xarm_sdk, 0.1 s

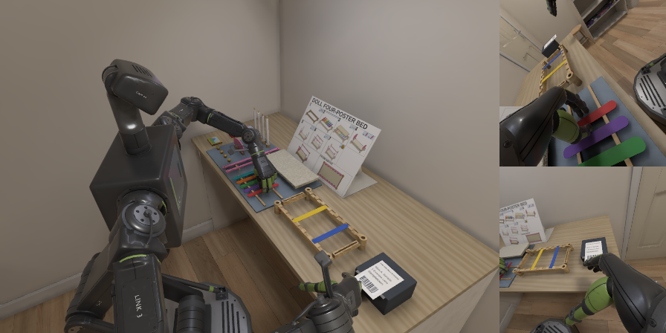R 448 -286 180, -25 71 -66, 97 18 -18, 96, tips 15 -12 123, 21 106 124, 4 106 125, -13 107 122, -28 104 102. L 369 279 27, 0 -1 -100, -38 92 -1, 20, tips 15 -29 124, 24 -65 126, 6 -64 126, -10 -40 66, -21 -39 59. Base. Camera 271 -718 839, 4 82 -57, 99 -10 -7
right.set_servo_cartesian([448.0, -286.2, 180.1, -165.0, -47.0, 89.7])
right.set_gripper_position(850)
right.move_thumb(15.0, -12.0, 123.1)
right.move_index(21.1, 105.6, 124.2)
right.move_middle(4.0, 106.3, 125.3)
right.move_ring(-12.5, 106.7, 121.6)
right.move_little(-28.1, 104.4, 102.2)
left.set_servo_cartesian([369.5, 279.0, 27.4, -179.6, 0.1, -157.6])
left.set_gripper_position(181)
left.move_thumb(14.9, -28.9, 124.4)
left.move_index(23.6, -64.6, 125.7)
left.move_middle(6.1, -64.2, 125.5)
left.move_ring(-9.8, -40.2, 65.8)
left.move_little(-21.0, -39.5, 59.3)
base.move(0.0, 0.0, 0.0)

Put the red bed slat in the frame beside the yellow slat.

right.set_servo_cartesian([447.8, -286.1, 180.2, -165.0, -47.1, 89.7])
left.set_servo_cartesian([369.5, 278.7, 23.8, -179.6, 0.1, -157.6])
left.set_gripper_position(179)
left.move_thumb(14.8, -29.0, 124.4)
left.move_little(-20.7, -39.5, 59.5)
base.move(-0.2, 0.2, 0.0)
